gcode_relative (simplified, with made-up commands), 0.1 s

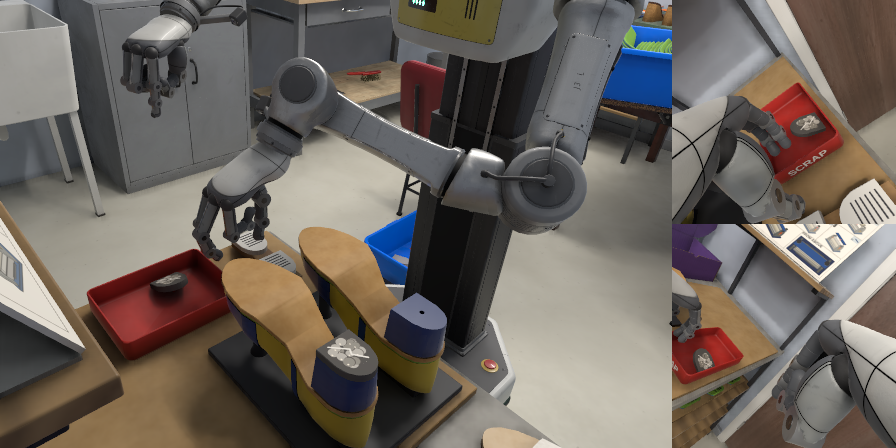R 609 -185 1041, 27 11 -96, 88 37 30, 0, tips 22 47 87, 19 52 135, 7 47 80, -11 43 71. L 619 36 912, 1 -1 -100, -100 4 -1, 57, tips 13 -14 134, 25 -87 135, 6 -87 135, -11 -43 71. Base. Camera 964 565 1345, -61 -58 -54, -71 70 5

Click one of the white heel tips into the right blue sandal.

T2 G91 G1 X-14.2 Y6.3 Z-2.9 A0.0 B0.0 C0.0 S58.0
